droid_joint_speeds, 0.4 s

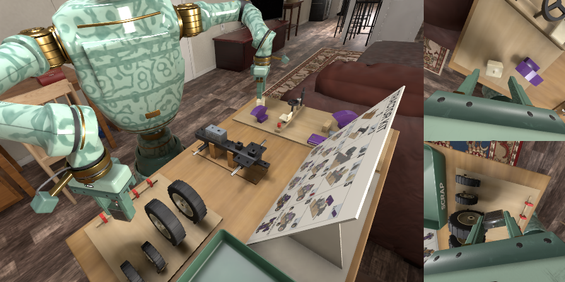R joints 97 33 -94 80 -123 101 60, 573 -196 125, 2 0 -100, -70 -72 -1, 41. L joints 100 108 -108 133 105 -92 -87, 273 447 86, 1 0 -100, 63 -78 0, 64. Torso joints 294. Base. Camera 917 -126 498, -71 34 -61, 50 86 -9

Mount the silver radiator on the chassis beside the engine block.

[0.16, 0.01, 0.03, 0.71, 0.02, 0.16, 0.08, 0.71, 0.00, 0.00, 0.00, 0.00, 0.00, 0.00, 0.00, 0.42, 0.000, 0.000, 0.000, 0.000]
